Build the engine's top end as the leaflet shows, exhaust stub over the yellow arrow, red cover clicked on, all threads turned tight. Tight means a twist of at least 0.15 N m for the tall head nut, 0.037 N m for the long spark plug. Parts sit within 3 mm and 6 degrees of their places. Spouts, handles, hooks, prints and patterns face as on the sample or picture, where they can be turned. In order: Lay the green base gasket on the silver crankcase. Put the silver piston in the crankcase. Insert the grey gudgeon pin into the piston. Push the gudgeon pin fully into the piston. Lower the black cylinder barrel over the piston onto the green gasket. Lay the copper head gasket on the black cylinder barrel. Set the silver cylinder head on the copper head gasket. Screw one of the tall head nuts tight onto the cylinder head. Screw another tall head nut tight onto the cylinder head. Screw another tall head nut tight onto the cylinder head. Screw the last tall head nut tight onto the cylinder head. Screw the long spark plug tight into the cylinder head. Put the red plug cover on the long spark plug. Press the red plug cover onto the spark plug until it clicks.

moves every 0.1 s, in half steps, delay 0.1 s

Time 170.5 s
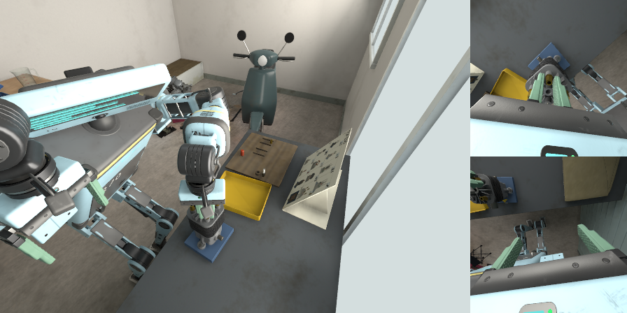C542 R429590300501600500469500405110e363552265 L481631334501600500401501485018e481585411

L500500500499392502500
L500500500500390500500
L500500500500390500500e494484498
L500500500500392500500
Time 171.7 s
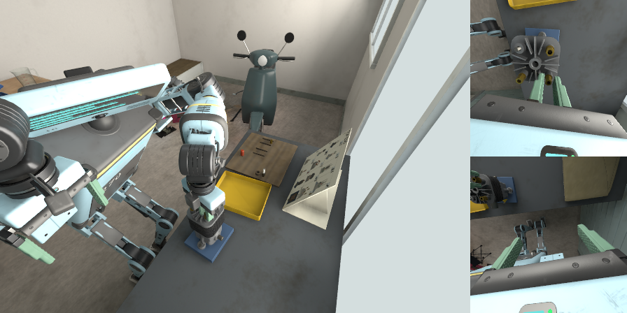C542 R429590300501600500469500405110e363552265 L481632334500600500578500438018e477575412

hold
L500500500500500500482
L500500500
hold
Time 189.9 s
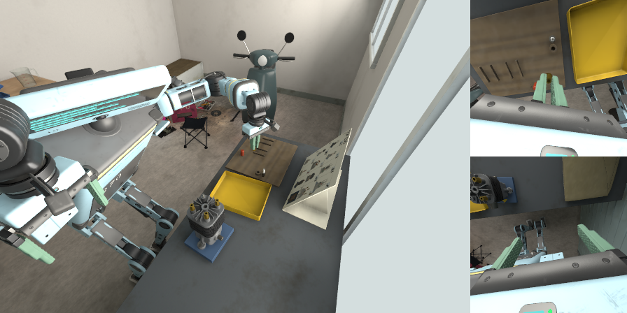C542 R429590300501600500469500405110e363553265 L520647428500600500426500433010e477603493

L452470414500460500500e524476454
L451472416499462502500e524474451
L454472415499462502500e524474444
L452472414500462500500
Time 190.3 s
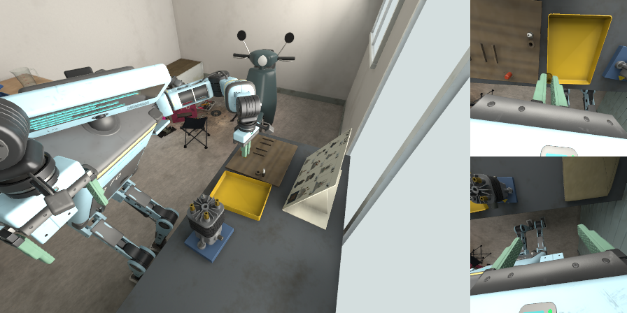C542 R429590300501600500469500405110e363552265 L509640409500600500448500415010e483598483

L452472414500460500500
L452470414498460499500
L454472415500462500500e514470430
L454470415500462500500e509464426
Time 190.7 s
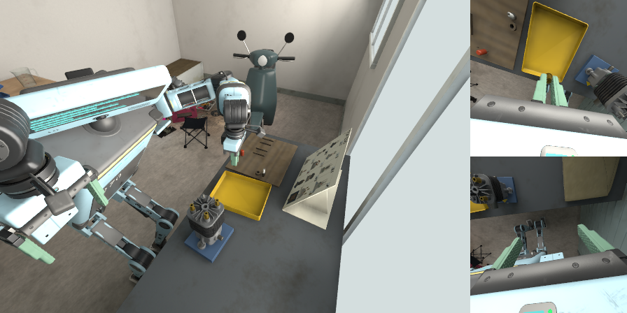C542 R429590300501600500469500405110e363553265 L498634389500600500478500402010e488591464

L452470414499460502500e505466421
L452472414497460501500e501468421
L454472415498462499500e496468417
L454472415500462500500e491470417
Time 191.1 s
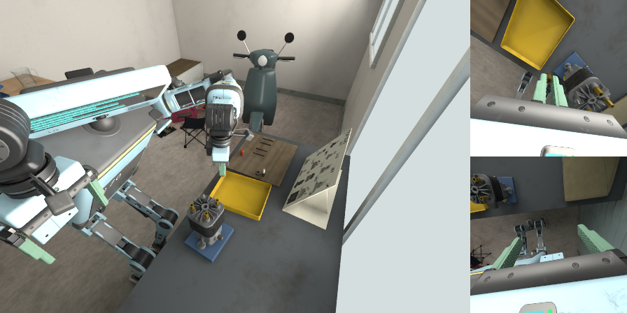C542 R429590300501600500469500405110e363553265 L489628373500600500504500400010e489586451

L456474419500464500500e486470421
L459476426500468500500
L470480445498474499500
L480488465498484499500
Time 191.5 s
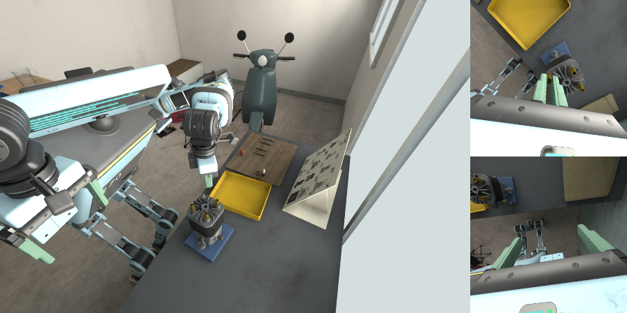C542 R429590300501600500469500405110e363552265 L479623356500600500528500404010e486579434

L491494484
L498498496499498502500
hold
L502500501500500500500
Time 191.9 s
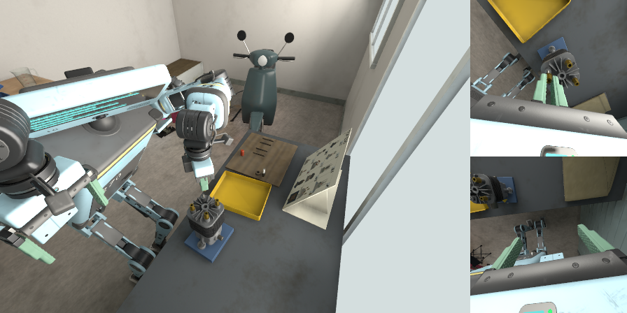C542 R429590300501600500469500405110e363553265 L478622353500600499534500406010e484578429

L500502500
L496510499
L489520498
L492524497
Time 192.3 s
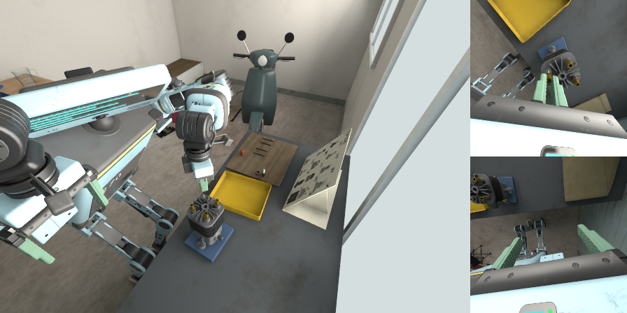C542 R429590300501600500469500405110e363553265 L477623353500600500534500406010e485578429

L497522498
L500518500
L500516500
L500514500
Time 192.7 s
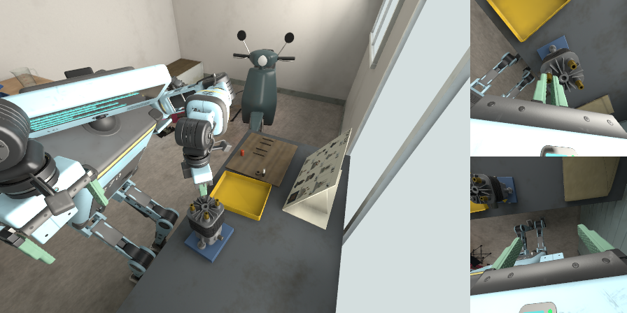C542 R429590300501600500469500405110e363553265 L476627352500600500533500406010e485580429

L500512500
hold
L500502500
hold
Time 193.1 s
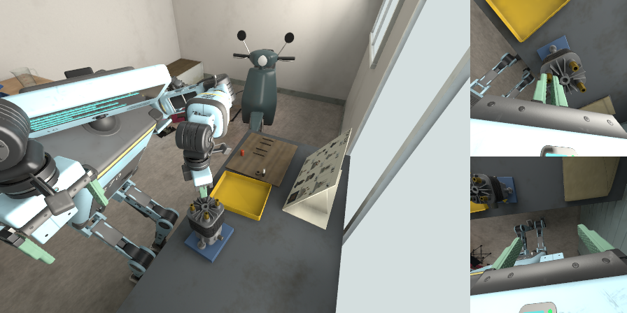C542 R429590300501600500469500405110e363553265 L476630353500600500533500406010e486582429

hold
L500500500500504500500
L500500500500514500500
L500500500500546500500e501504498
L500500500500578500500
L500500500500596500500
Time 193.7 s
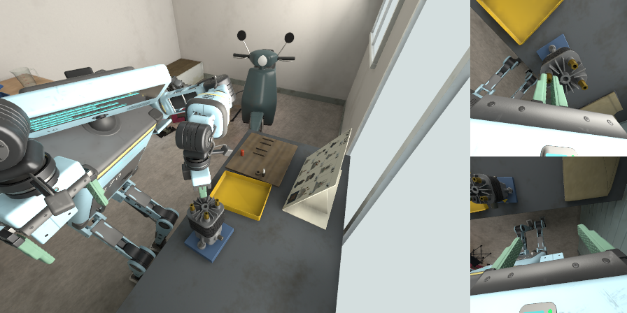C542 R429590300501600500469500405110e363553265 L476630353500600500510500401010e486583429

L502500501500604500500e506518499
L500500500500606500500
L500500500500606500500
L500500500500606500500e505520496
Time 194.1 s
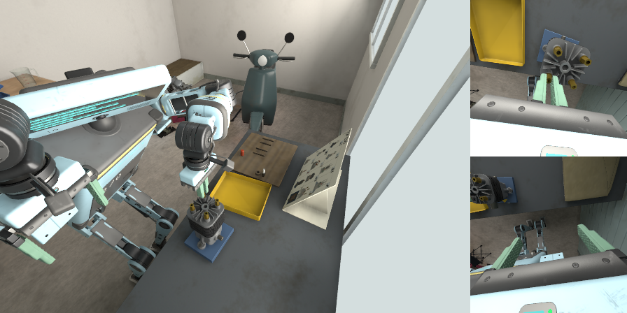C542 R429590300501600500469500405110e363553265 L476630353500600500447500415010e487586428

L500500500500608500500
L502500501500608500500e504516498
L502500501500606500500
L500500500500606500500e501506496
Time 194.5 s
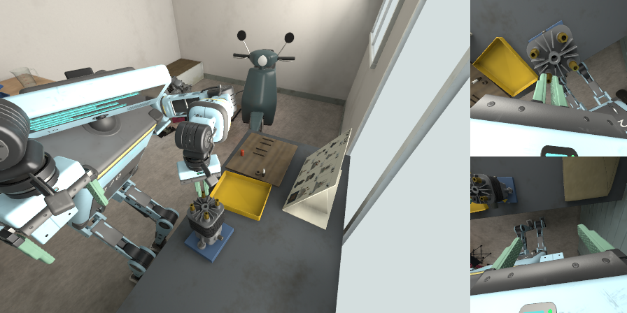C542 R429590300501600500469500405110e363553265 L476630352500600500402500479010e488590427

L500500500500602500500e497488501
L500500500500578500500
L502500501500552500500
L502500501500538500500e500500500
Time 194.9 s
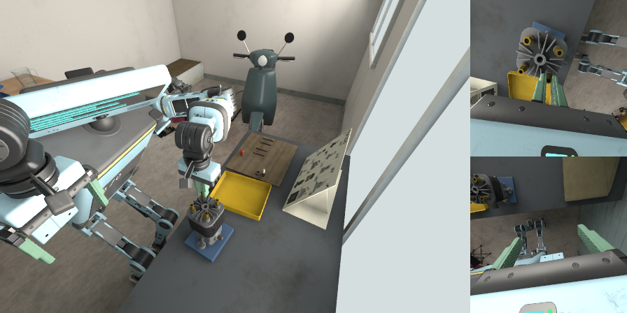C542 R429590300501600500469500405110e363553265 L476630352501600500412501547010e488590427

L500500500500534500500
L500500500500534500500
L500500500500540500500
L500500500500566500500e500500500
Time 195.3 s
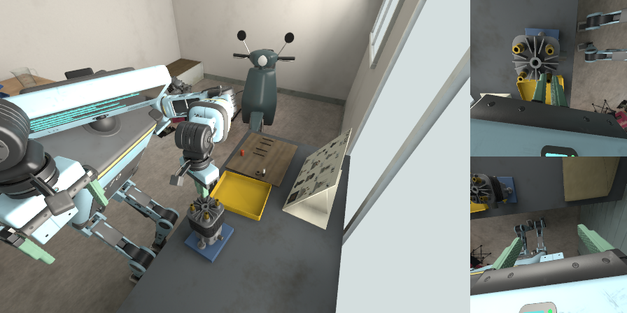C542 R429590300501600500469500405110e363553265 L476630352501600500430501572010e489591427

L502500501500592500500e498488503
L502500501500604500500
L502498501500606500500e501506498
L502500501500606500500e501504496
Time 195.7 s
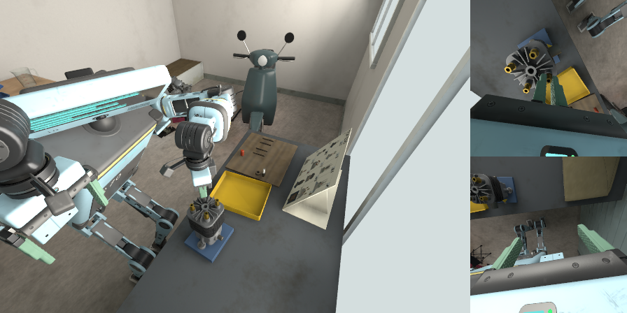C542 R429590300501600500469500405110e363553265 L476630352501600500489501599010e489591427

L500498500500606500500e498488503
L502498501500606500500
L502498501500608500500e501506498
L502498501500608500500
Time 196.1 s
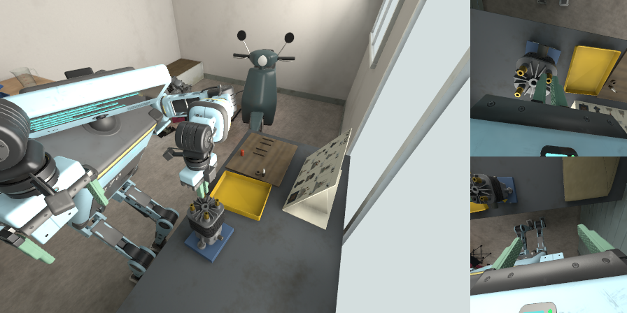C542 R429590300501600500469500405110e363553265 L476630352500600499555500583010e488591428

L502500501500598500500
L502498501500562500500
hold
L502498501500504500500
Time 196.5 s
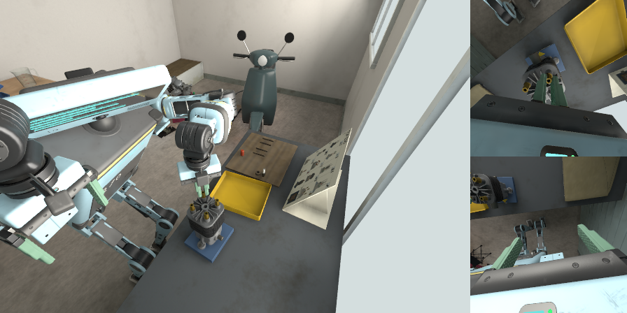C542 R429590300501600500469500405110e363553265 L476630352500600499595500532010e489594427

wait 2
L500500500
hold
L500500500500500500500
hold
L500500500500500500510
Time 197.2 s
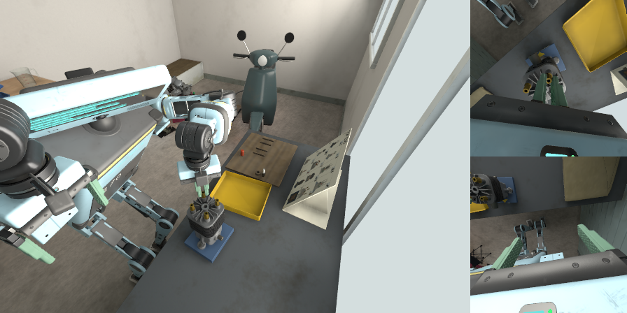C542 R429590300501600500469500405110e363553265 L476630352500600499596500530010e489594427

L502500501500500500508
L502500501500496500500e498486503
L500500500500462500500e494468508
L500498500500420500500
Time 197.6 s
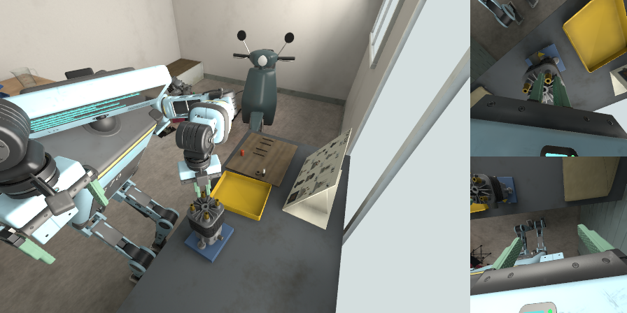C542 R429590300501600500469500405110e363553265 L476630353500600499594500534018e489593427

L500500500500398500500e495478504
L500502500500392500500
L500500500500392500500e495480504
L500502500500390500500
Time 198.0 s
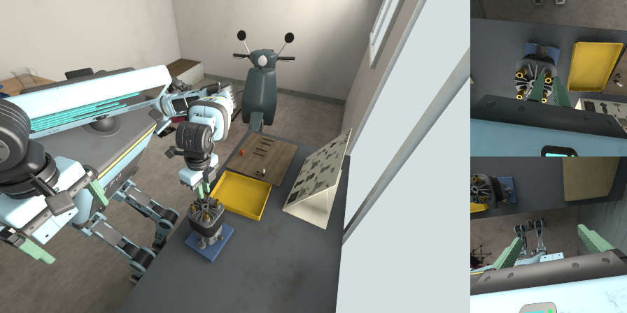C542 R429590300501600500469500405110e363553265 L476630353501600500546500589018e488588428

L500502500500390500500e492474504
L500502500500392500500
L500500500500392500500
L500500500500392500500
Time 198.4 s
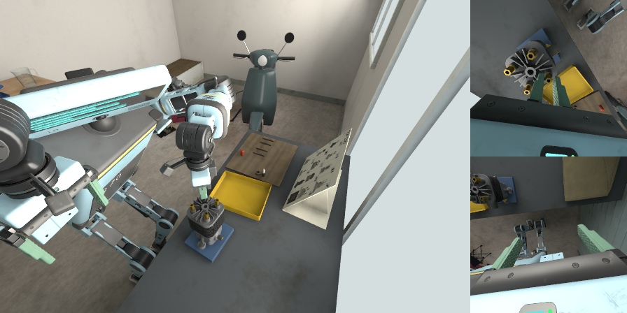C542 R429590300501600500469500405110e363553265 L476630353501600500458500591018e486582429

L500500500500392500500
L500502500500392500500
L500502500500392500500e492478502
L498500499500392500500
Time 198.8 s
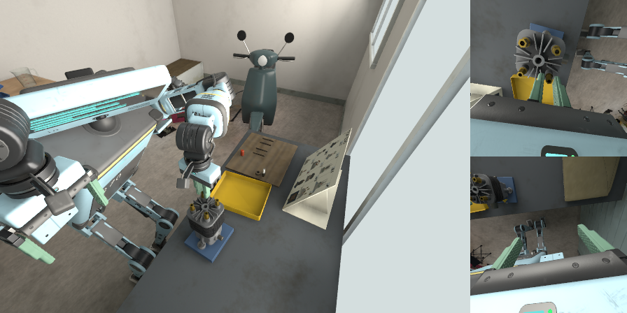C542 R429590300501600500469500405110e363553265 L476631353501600500410501543018e485580429

L498500499499390502500e489474502
L500502500500390500500
L502502501500392500500e487474501
L500502500500392500500
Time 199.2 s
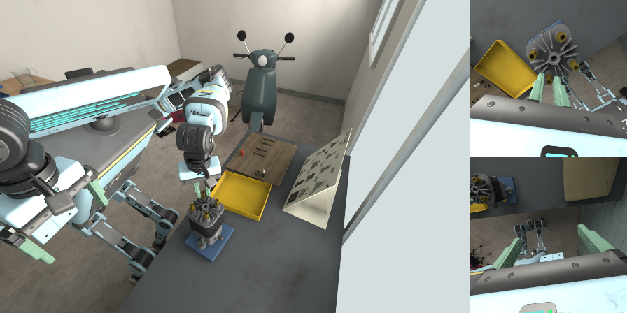C542 R429590300501600500469500405110e363553265 L476631353500600500407500464018e483575430

L500500500500392500500e486472500
L500500500500392500500
L500500500500390500500e481470499
L500502500500392500500
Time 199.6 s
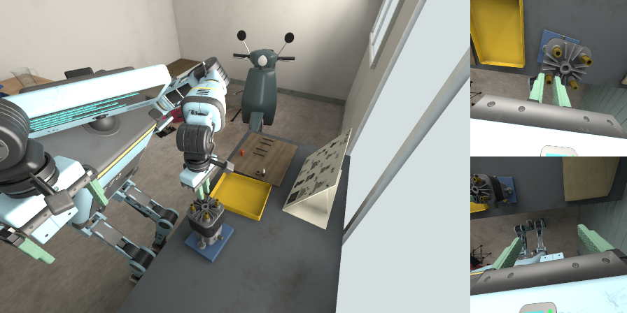C542 R429590300501600500469500405110e363553265 L476631353500600500470500404018e479568429

L500500500500392500500e478468497
L500500500500392500500
L500500500500392500500
L500502500500396500500
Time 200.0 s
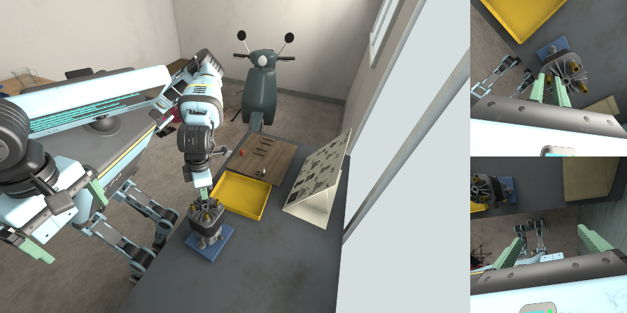C542 R429590300501600500469500405110e363553265 L476631353500600500539500408018e476563429

L500500500498428499500
L500500500500468500500
hold
L500502500500500500482
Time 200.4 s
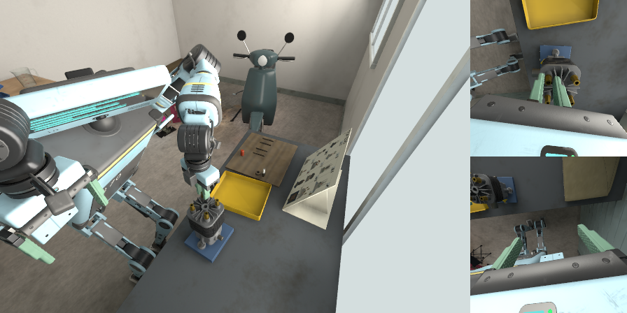C542 R429590300501600500469500405110e363553265 L476631353500600500574500433018e473559428

hold
hold
hold
L500500500500502500500
L500500500500534500500e526532508
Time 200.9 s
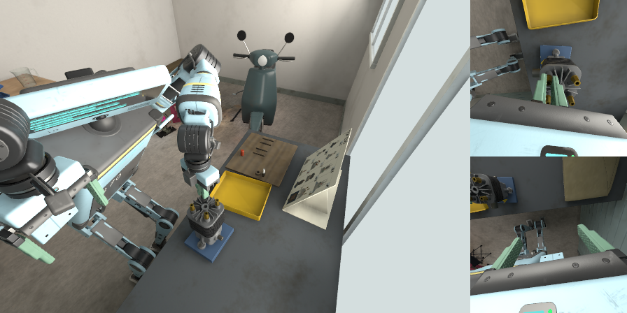C542 R429590300501600500469500405110e363553265 L476632353500600500574500433010e473559428

L500500500500576500500e555576511
L500500500500602500500e552578509
L500500500500610500500
L500500500500610500500
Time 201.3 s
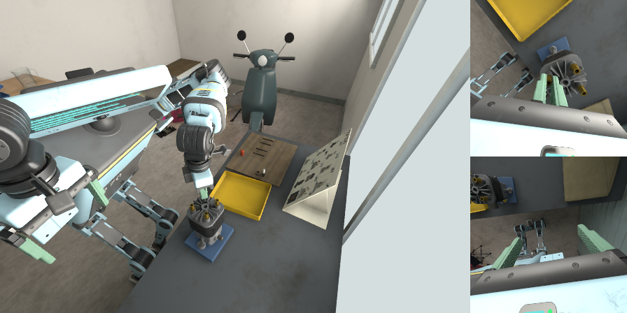C542 R429590300501600500469500405110e363553265 L476631353500600500526500404010e481571429

L500500500500610500500
L500500500500608500500e512526501
L500500500500608500500
L500500500500610500500e509522501
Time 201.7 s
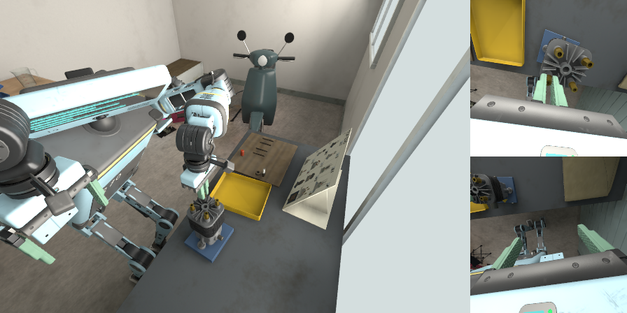C542 R429590300501600500469500405110e363553265 L476631352501600500448500414010e485578429

L499500502500610500500
L501500503500610500500e507518497
L501500503500610500500e503508502
L501500503500610500500
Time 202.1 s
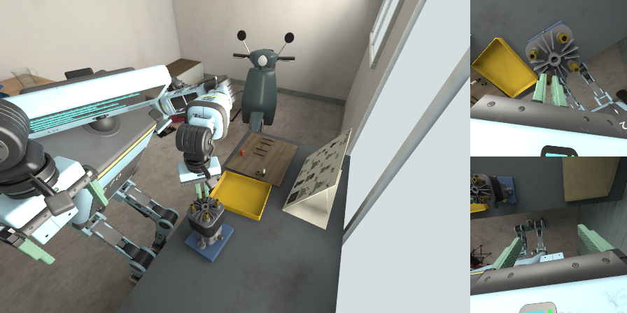C542 R429590300501600500469500405110e363553265 L476631352501600500401500489010e486583429

L502500501500610500500e506518502
L502500501500610500500
L502500501500608500500e505518496
L502500501500608500500
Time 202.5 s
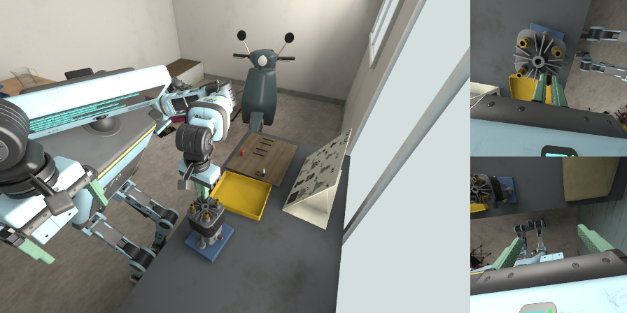C542 R429590300501600500469500405110e363553265 L476631352500600499418501557010e487586429

L502500501500610500500
L502500501500610500500e504516498
L502500501500610500500
L502500501500610500500
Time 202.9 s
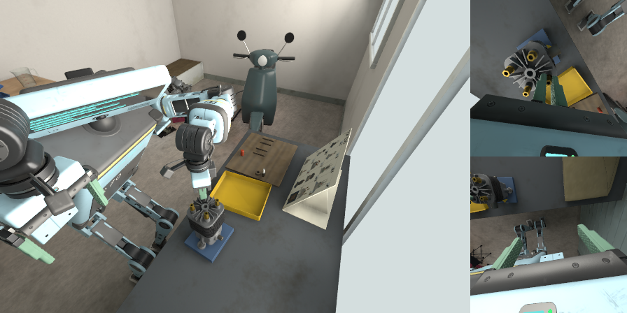C542 R429590300501600500469500405110e363553265 L476631352500600499495501600010e489591428

L502500501500610500500e502512497
L502500501500608500500
L503500499500610500500e498488503
L503500499500610500500
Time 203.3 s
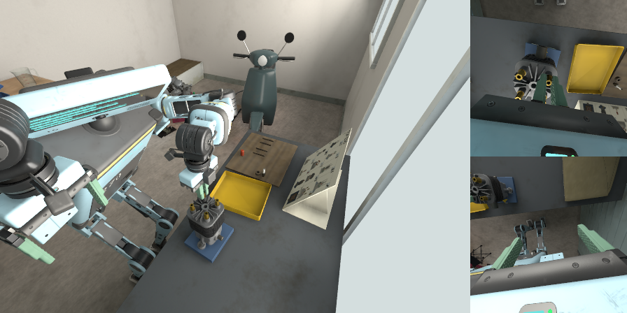C542 R429590300501600500469500405110e363553265 L476631353500600500569500573010e489592427

L503500499500608500500e500500500
L503500499500578500500
L503500499500534500500
hold
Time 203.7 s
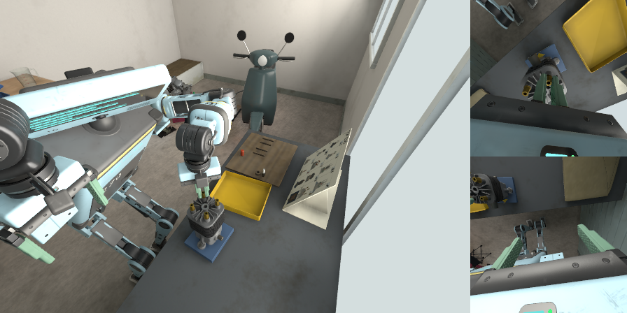C542 R429590300501600500469500405110e363553265 L476632353500600500597500526010e489593427

hold
L500500500500500500500
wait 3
L500500500500500500510
L503500499500498500508
